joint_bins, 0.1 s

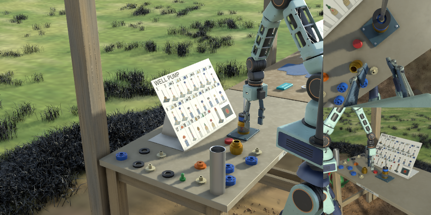R joints -5 28 -9 126 9 25 -9, 416 -21 920, 1 -1 -100, -3 -100 1, 66. Torso joints 423. Base. Camera -872 1195 1656, 81 -46 -35, -51 -86 -4

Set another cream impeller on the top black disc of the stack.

129 127 133 139 131 116 126 122 128 128 128 128
